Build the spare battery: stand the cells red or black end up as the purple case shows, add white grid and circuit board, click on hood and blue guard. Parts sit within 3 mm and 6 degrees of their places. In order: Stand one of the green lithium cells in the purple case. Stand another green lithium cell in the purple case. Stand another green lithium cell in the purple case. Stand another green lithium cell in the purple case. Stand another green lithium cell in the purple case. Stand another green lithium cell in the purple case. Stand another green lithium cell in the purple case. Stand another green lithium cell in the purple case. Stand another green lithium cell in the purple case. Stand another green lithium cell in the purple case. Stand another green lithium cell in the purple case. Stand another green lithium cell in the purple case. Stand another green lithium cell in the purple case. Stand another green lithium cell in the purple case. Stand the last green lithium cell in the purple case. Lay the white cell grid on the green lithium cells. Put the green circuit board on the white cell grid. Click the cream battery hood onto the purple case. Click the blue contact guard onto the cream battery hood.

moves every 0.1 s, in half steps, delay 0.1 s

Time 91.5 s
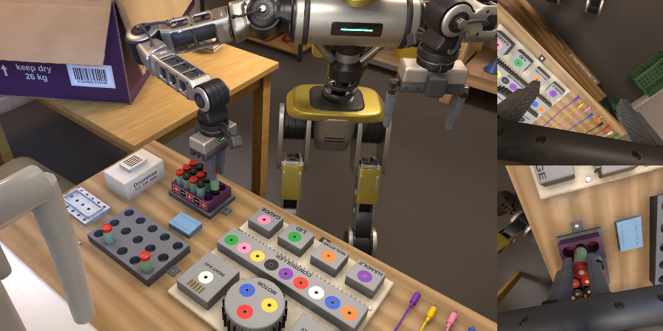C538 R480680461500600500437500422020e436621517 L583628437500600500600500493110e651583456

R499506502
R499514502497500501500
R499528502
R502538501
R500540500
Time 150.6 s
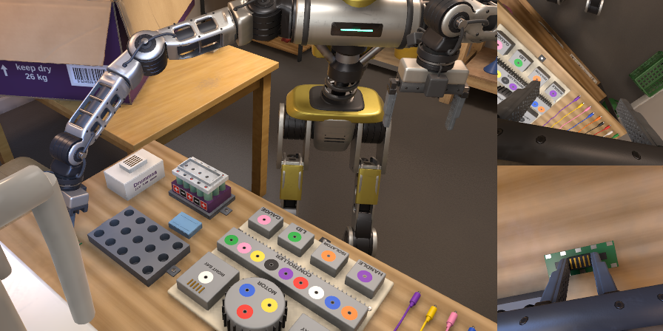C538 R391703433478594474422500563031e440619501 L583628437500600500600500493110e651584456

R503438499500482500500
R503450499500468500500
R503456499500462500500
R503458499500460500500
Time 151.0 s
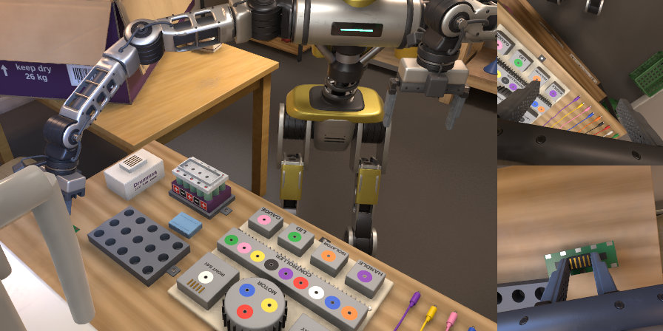C538 R391691433481594471415499553031e438614506 L583628437500600500600500493110e651584456

R507456498500460500500
R508458501500462500500
R514460503500462500500
R518462504500460500500
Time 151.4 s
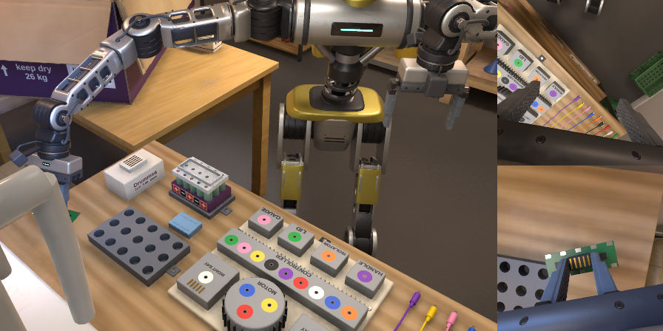C538 R392682433490594467404499527031e437612509 L583628437500600500600500493110e651584456

R526466510501460498500
R532472512501462498500
R537480514500462500500
R541488515500460500500
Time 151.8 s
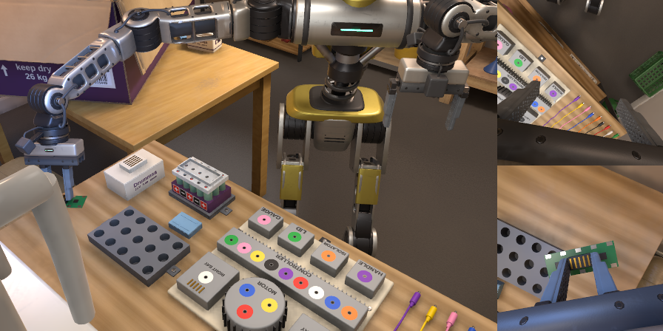C538 R397675435500594466400500498031e435610513 L583628437500600500600500493110e651584456

R542494518500460500500
R542498518500462500500
R544500519501462498500
R544500519501460498500
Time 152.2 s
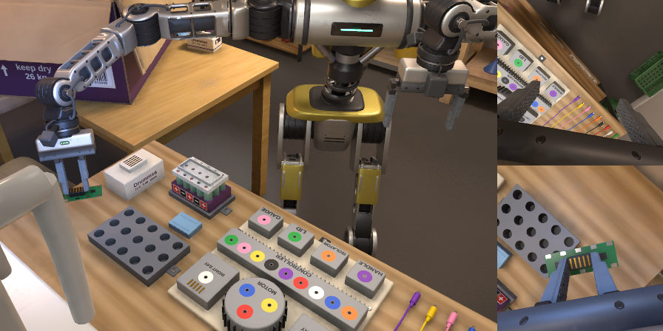C538 R406673438510594467405499469031e435609519 L583628437500600500600500493110e651584456

R542502518500460500500
R542502518500462500500
R544500521500462500500
R544498521500462500500
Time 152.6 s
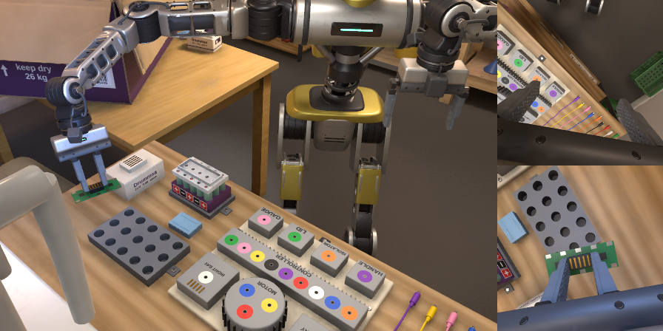C538 R416673442519594472418499443031e434609523 L583628437500600500600500493110e651584456

R542500518501460498500
R542500520503460499500
R542500520502462501500
R542500520500462500500
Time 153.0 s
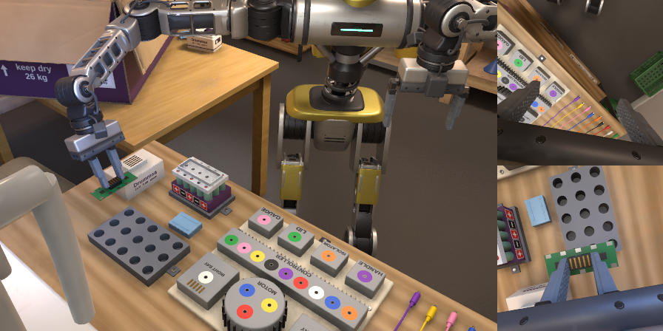C538 R425673446527594479438500422031e434609525 L583628437500600500600500493110e651584456

R542500520500460500500
R542500520500460500500
R542500520500462500500
R541500522501462498500
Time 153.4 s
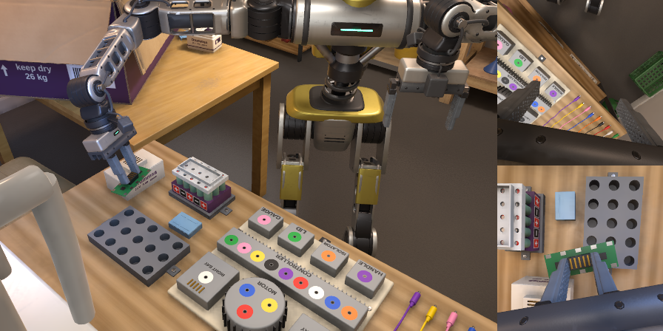C538 R434673451531594487463499407031e434608527 L583628437500600500600500493110e651584456

R539500521501462498500
R539500521500462500500
R540500519500460500500
R540500519502460501500
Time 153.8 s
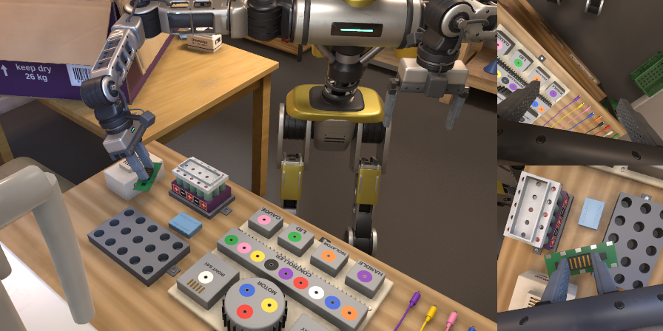C538 R442673455534594496490500400031e434608527 L583628437500600500600500493110e651584456

R540500519502462501500
R539500521501462498500
R539500521501460498500
R539500521500460500500
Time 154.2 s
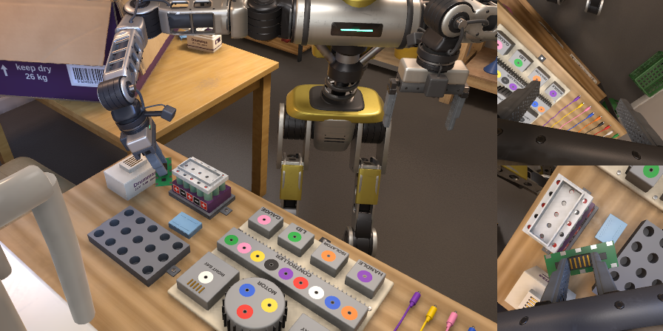C538 R451673459533594507519500402031e434608527 L583628437500600500600500493110e651584456

R539500521500462500500
R539500521500462500500
R540502519500462500500
R538504518501460498500
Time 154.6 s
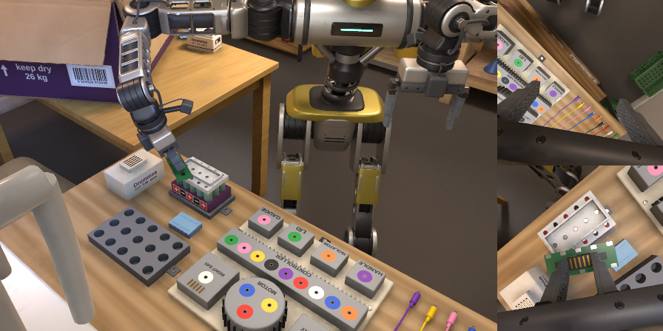C538 R459673464530594516547500412031e434609526 L583628437500600500600500493110e651584456

R535506520501460498500
R534512519500462500500e499498485
R530520516500468500500e498498482
R522526510500476500500e500502483
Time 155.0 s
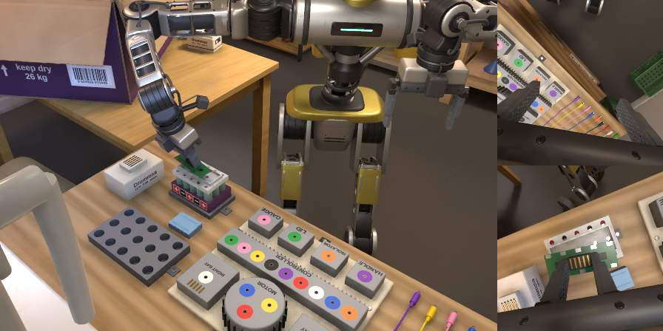C538 R467675468524594524570500429031e434609523 L583628437500600500600500493110e651584456

R511520506500488500500e500504489
hold
hold
hold
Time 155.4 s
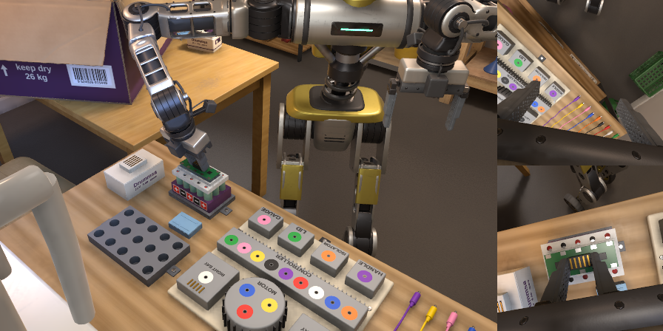C538 R470679470521594527578500437031e434609521 L583628437500600500600500493110e651584456

R501504498
R499508497
R498512499
R498514499
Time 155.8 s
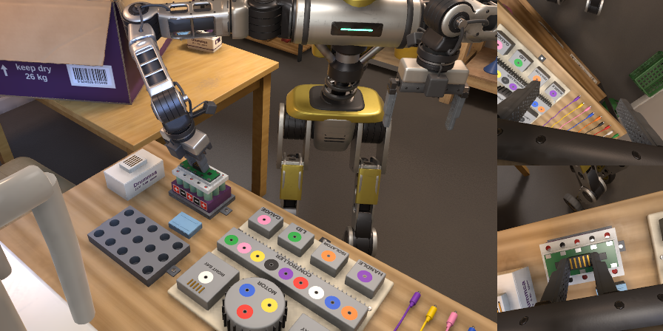C538 R470680469521594527578500437031e434609520 L583628437500600500600500493110e651584456

R500514500
R500512500
hold
R500502500
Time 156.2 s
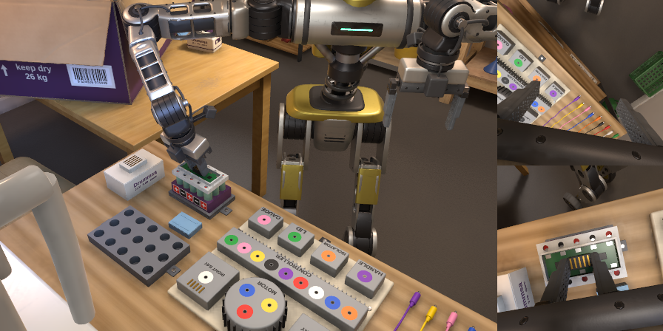C538 R470682469521594527578500437031e434610520 L583628437500600500600500493110e651584456

hold
hold
R500500500500500500512
hold
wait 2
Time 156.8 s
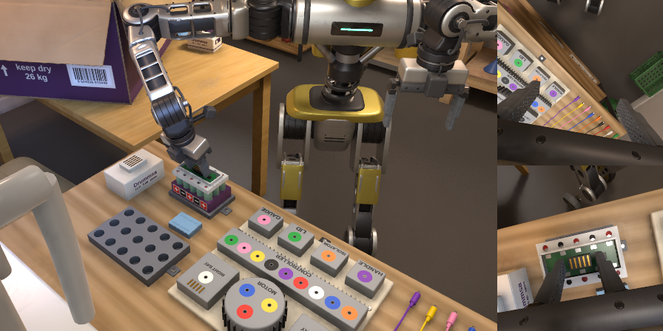C538 R470683469521594526578500437043e434610520 L583628437500600500600500493110e651584456

R500490500499504502500
R498470499497512503500
R491458501494522504532
R479462505493530506500
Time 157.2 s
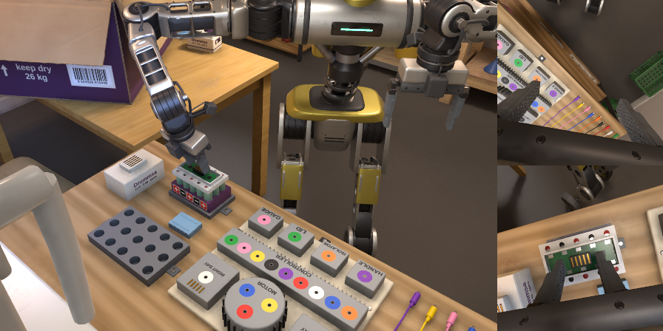C538 R469679469521595524574500433043e434609521 L583628437500600500600500493110e651584456

R469474508493534508500
R462484509493536508500
R460492511495538509500
R459498512494538511500
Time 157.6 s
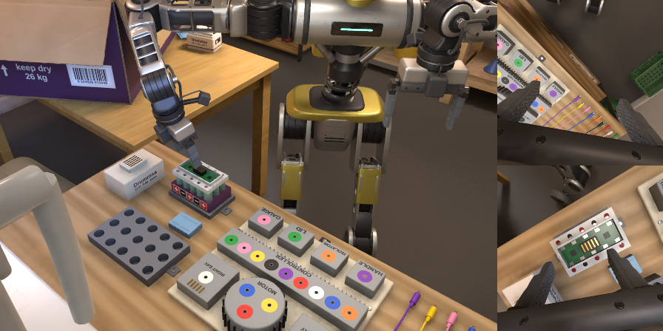C538 R462673471521597513554500416075e434608531 L583628437500600500600500493110e651584456

R459502512496536511500
R456502514496536511500
R456502514496536511500e506500536
R456502514498536512500e505502534
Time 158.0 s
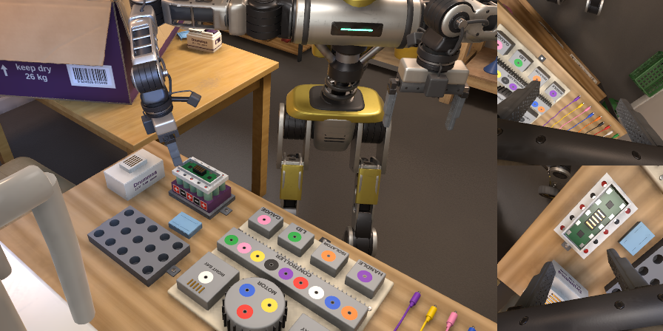C538 R453674474515599505529500404075e435606540 L583628437500600500600500493110e651584456

R458502514498536510500e505502527
R456502514498536512500e505500526
R456504516500536513500
R456502516500536511500
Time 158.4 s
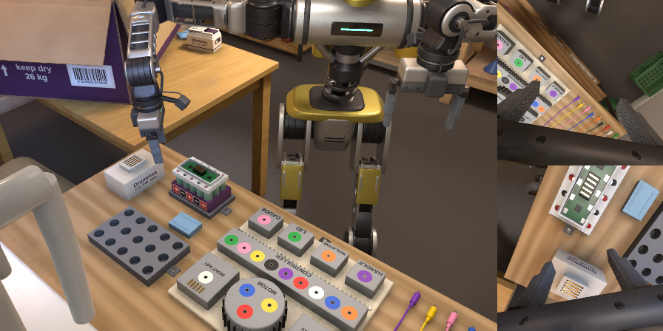C538 R444674477508600500503500400075e437607547 L583628437500600500600500493110e651584456

R456502516500536511500
R458502516502536511500
R458504516502536511500
R458508516504536512500
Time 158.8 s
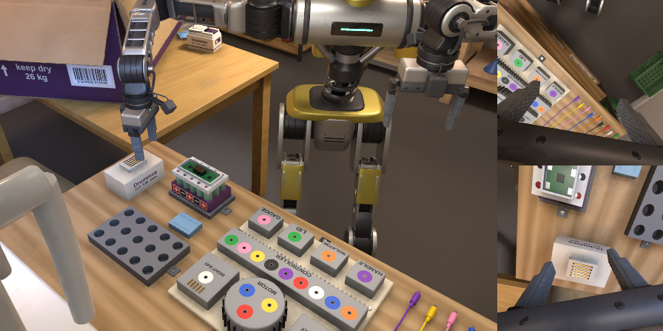C538 R435675480499600500476500403075e438606551 L583628437500600500600500493110e651584456

R460514517505536510500
R462518516505536510500
R469526514505536510500
R478534509507536511500e493506485
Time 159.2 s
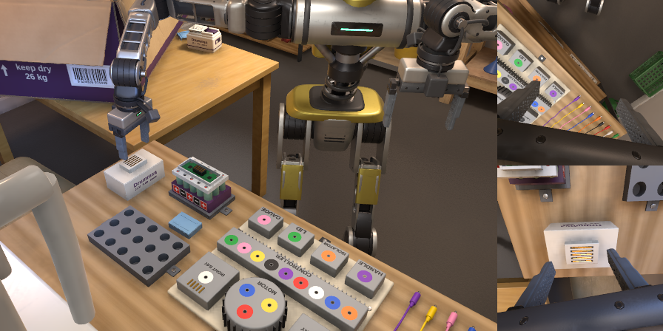C538 R427678484492600504451500413075e438605551 L583628437500600500600500493110e651584456

R488530504505528508500
R495514502
hold
hold
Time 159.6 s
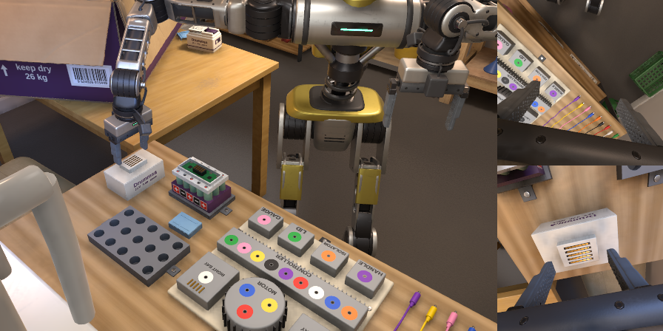C538 R424683485489599509438500422075e437606548 L583628437500600500600500493110e651584456

hold
R503518499
R503534499
R501538498
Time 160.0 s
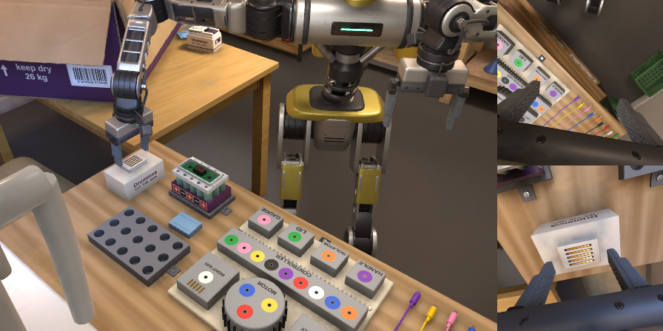C538 R425685485489599509438500422075e437606548 L583628437500600500600500493110e651584456

R500528500
R500516500
hold
hold
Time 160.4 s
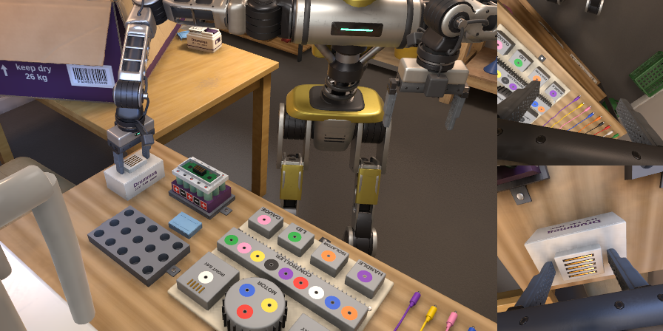C538 R424690485489599509438500422075e436606545 L583628437500600500600500493110e651584456

R500500500500500500475
hold
hold
hold
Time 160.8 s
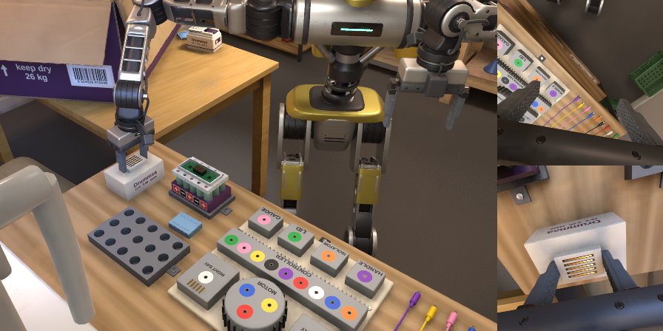C538 R424690485489599509438500422059e436606545 L583628437500600500600500493110e651584456

R500494500
R500470500
R500444500500504500500
R502434501500516500500
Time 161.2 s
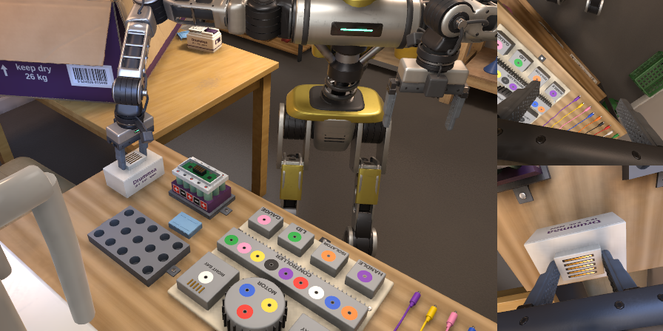C538 R424686485489599509438500422059e436606546 L583628437500600500600500493110e651584456

R502438501500530500500
R502444501500536500500e502504507
R503446499500536500500e500508504
R505446498500536500500
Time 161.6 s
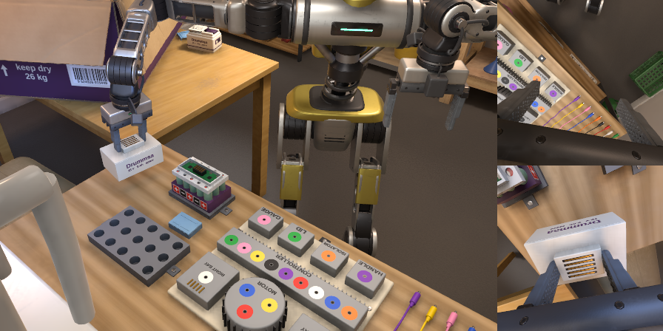C538 R425673485491599511422500437059e437606549 L583628437500600500600500493110e651584456

R511446498500538500500
R524452494500536500500
R534460489500536500500
R542472484500536500500
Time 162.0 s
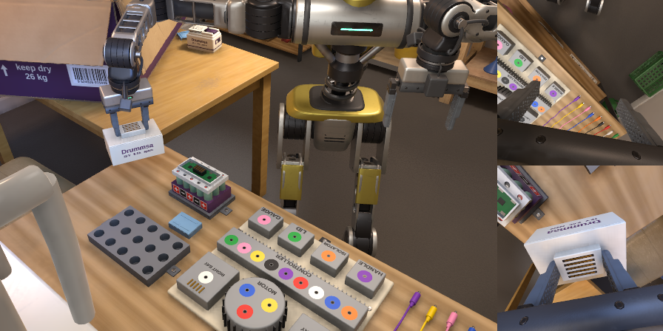C538 R428662484494599513408499460059e437606549 L583628437500600500600500493110e651584456

R549482482500536500500
R554492482500536500500
R554498482501538498500
R554500482501538498500
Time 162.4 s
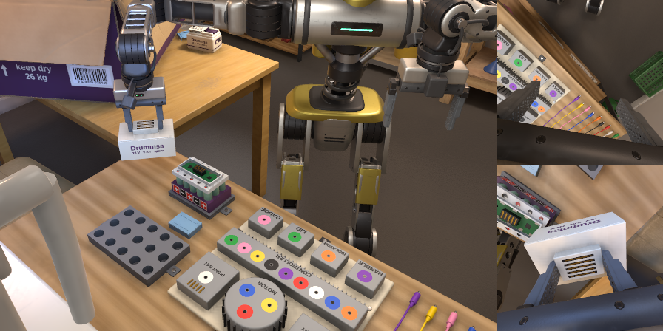C538 R439659480497599514401499486059e436606545 L583628437500600500600500493110e651584456

R554500482500536500500
R556500482500536500500
R554500482500538500500
R555500480500538500500
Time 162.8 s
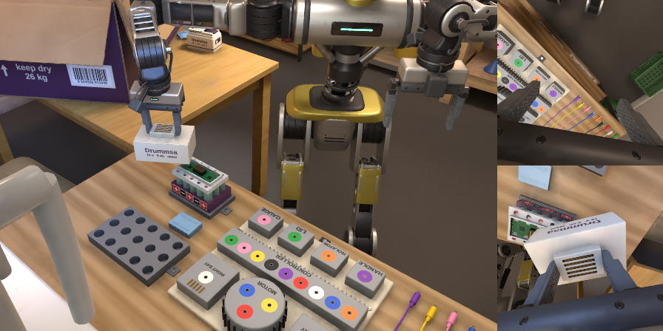C538 R451659476501599514401499513059e435606540 L583628437500600500600500493110e651584456

R555500480500536500500
R554502482498536499500
R554506482498538499500
R549514482500538500500
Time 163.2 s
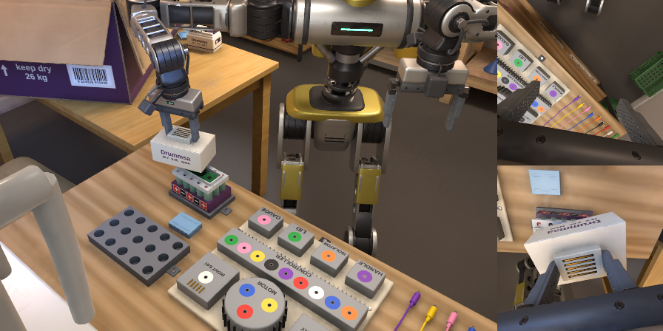C538 R462660472505599513408500540059e434606533 L583628437500600500600500493110e651584456

R542524484500536500500
R527536491500530500500
R510540497500522500500
R503526499
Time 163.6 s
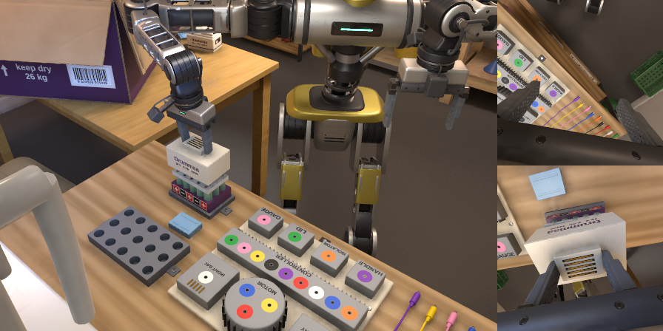C538 R470666469508599511420499560059e434607528 L583628437500600500600500493110e651584456

hold
hold
hold
R499502502501500498500
R499506504
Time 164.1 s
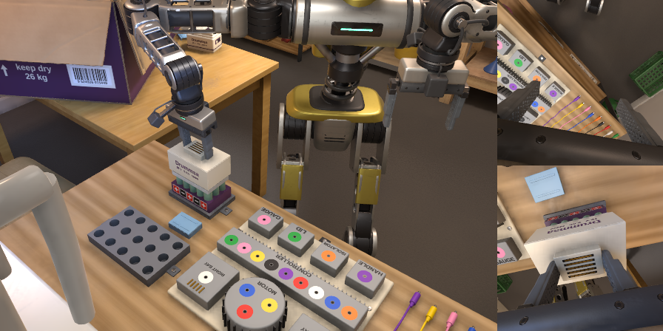C538 R470668469508599511422499562059e434607528 L583628437500600500600500493110e651584456

R499512504
R497518501
R500522500
R501526498
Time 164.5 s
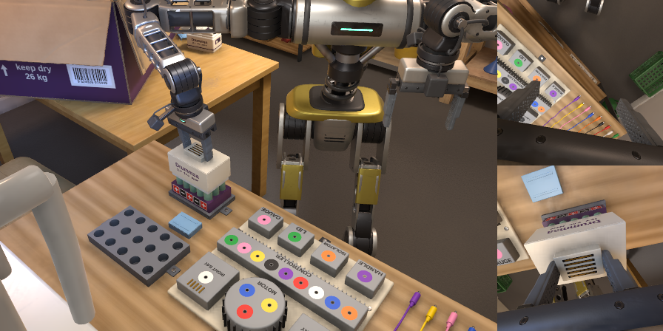C538 R469671470509599511422500562059e434608528 L583628437500600500600500493110e651584456

R500526500
R500526500
R500524500
R500522500
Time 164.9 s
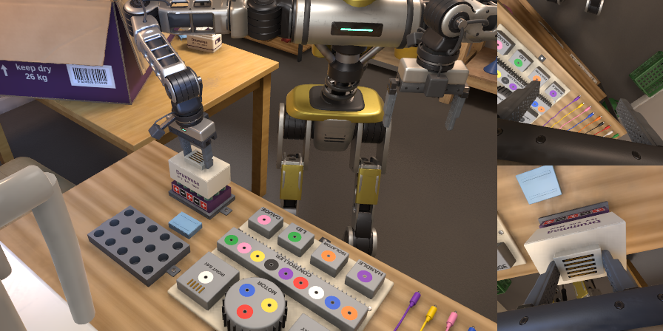C538 R470676470509599511422500562059e434608527 L583628437500600500600500493110e651584456

R500518500
R499516502
R497520501
R497526501
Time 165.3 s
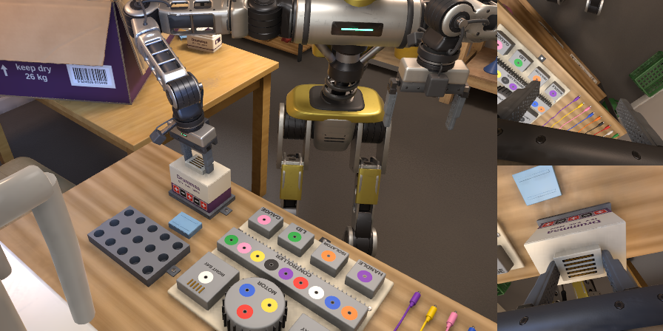C538 R470679469509599511422500562059e434609526 L583628437500600500600500493110e651584456

hold
hold
hold
R497518501
R497510501
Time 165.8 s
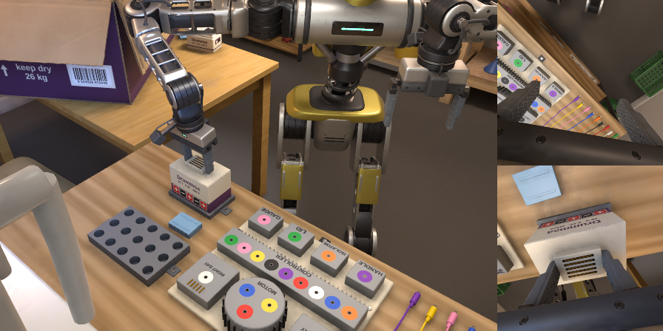C538 R470679469509599511422500562059e434609526 L583628437500600500600500493110e651584456

R497502501
R499496502
R499494502
hold
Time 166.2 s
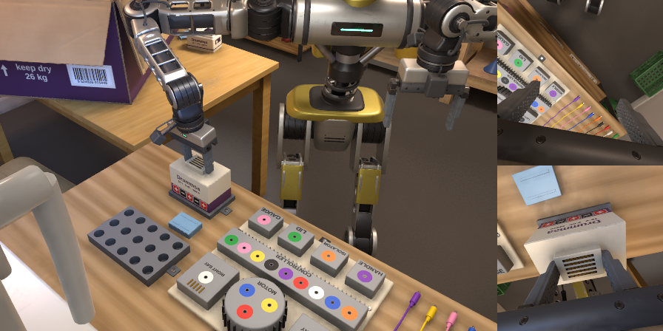C538 R470679469509599511422500562059e434609526 L583628437500600500600500493110e651584456

hold
R497496501
R497500501500500500513
hold
hold
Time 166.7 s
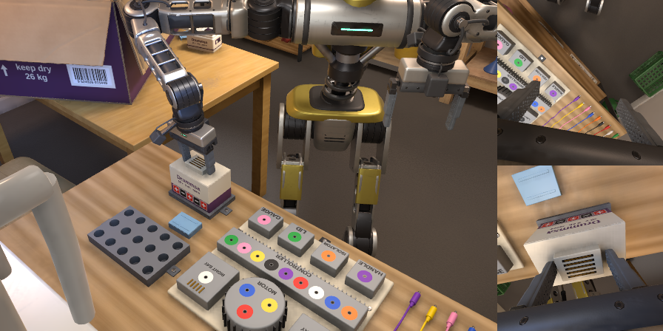C538 R469679470508599511422500562072e434609527 L583628437500600500600500493110e651584456

hold
R501494498
R500472496
R499450487497500501509
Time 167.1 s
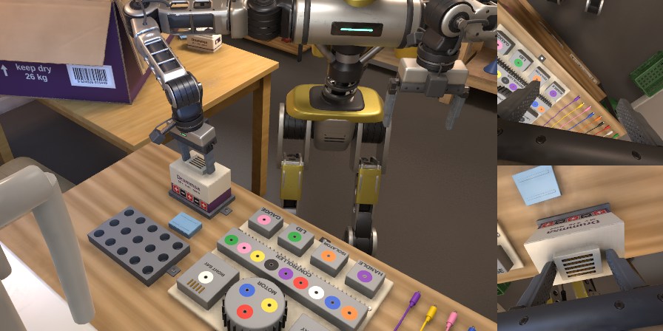C538 R469678470509599511422500562072e434609527 L583628437500600500600500493110e651584456

R490454458495498502500
R480474427494498504500
R477498408496498505500e507502430 Le498500499
R477518408493498506500
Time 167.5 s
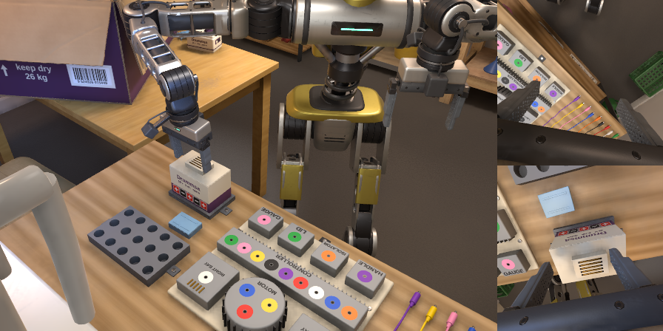C538 R467670459507599508421500562081e434609522 L583628437500600500600500493110e651584456

R480542422493498506500
R484568441493498506500
R490586464492498505500
R495592485492496505500
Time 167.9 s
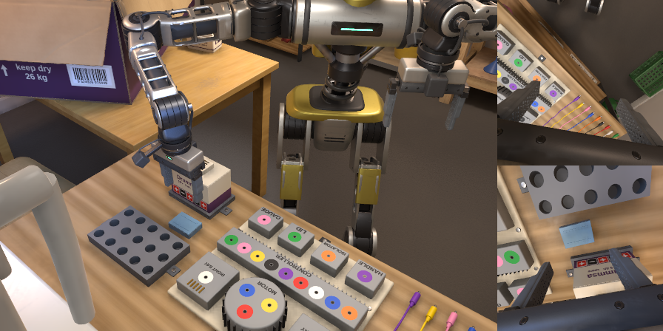C538 R463681443502600504420500560081e437611508 L583628437500600500600500493110e651584456

R497580497
R498562499497498503500
R500534500
R499512502497500501500
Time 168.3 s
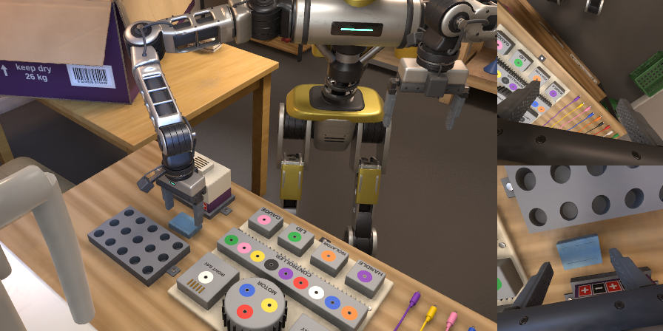C538 R462696442500600501419499559081e438615505 L583628437500600500600500493110e651584456

hold
hold
R501516498
R501532498
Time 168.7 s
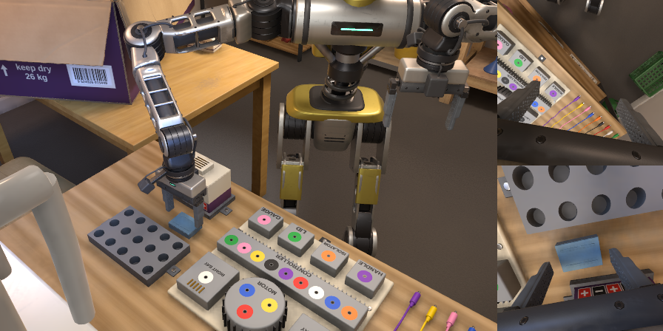C538 R462697442500600500419500559081e438616505 L583628437500600500600500493110e651584456

R500536500
R500528500
R500516500
hold
